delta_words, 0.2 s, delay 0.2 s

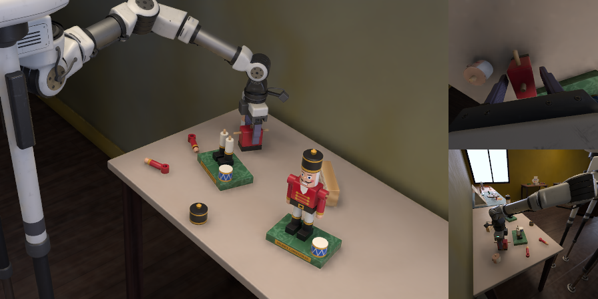R 143 1029 1612, 0 100 0, 26 0 -96, 66. Base. Camera 1080, 3 56 83, 100 -6 0

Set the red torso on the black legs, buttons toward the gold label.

R right 0 tipaway 0 close 40 B500500500
